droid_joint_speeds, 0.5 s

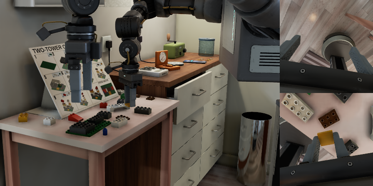R joints 93 31 -111 115 -71 -5 -40, 452 -218 68, 0 -1 -100, 54 -84 0, 31. L joints 122 39 -123 106 -73 21 152, 515 320 239, 0 0 -100, 0 -100 0, 110. Torso joints 718. Base. Camera 327 1155 441, 6 -97 -24, -100 -7 1

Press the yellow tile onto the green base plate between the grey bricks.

[0.02, -0.58, 0.00, -0.79, 0.05, 0.28, -1.09, 1.00, 0.00, 0.00, 0.00, 0.00, 0.00, 0.00, 0.00, 0.00, 0.000, 0.000, 0.000, 0.000]
